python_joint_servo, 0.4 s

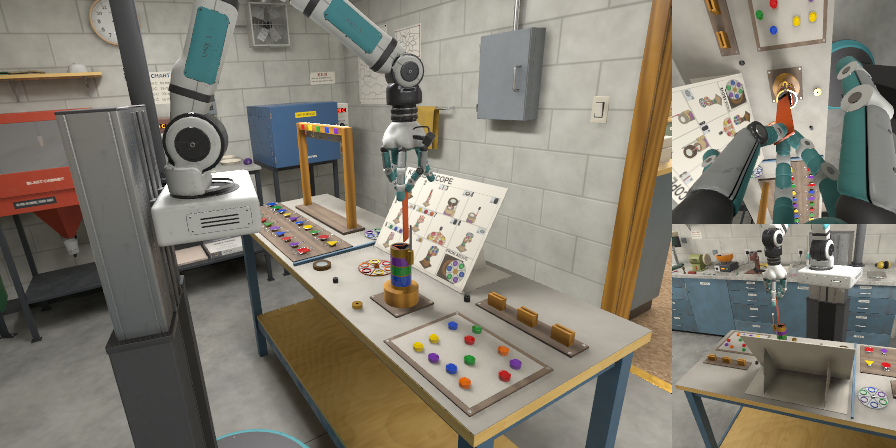R joints 5 12 117 0 51 -138, 510 -41 307, 0 0 -100, -67 74 0, 2, tips 0 -7 147, 90 -29 145, 6 7 148, -7 8 148, -95 -31 143. Torso joints 806. Base. Camera 121 -896 535, 23 92 -32, 96 -26 -6
arm.servo_j([0.096, 0.214, 2.043, 0.005, 0.884, -2.407])
arm.gripper.move(0.002)
arm.move_thumb(0.000, -0.007, 0.147)
arm.move_index(0.090, -0.029, 0.145)
arm.move_middle(0.006, 0.007, 0.148)
arm.move_ring(-0.007, 0.008, 0.148)
arm.move_little(-0.095, -0.031, 0.143)
torso.move(0.806)
base.move(0.000, 0.000, 0.000)

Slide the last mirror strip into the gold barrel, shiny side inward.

arm.servo_j([0.096, 0.224, 2.050, 0.003, 0.865, -2.413])
arm.gripper.move(0.000)
arm.move_thumb(0.000, -0.001, 0.143)
arm.move_middle(0.000, 0.000, 0.143)
arm.move_ring(-0.002, 0.002, 0.144)
arm.move_little(-0.100, -0.032, 0.140)
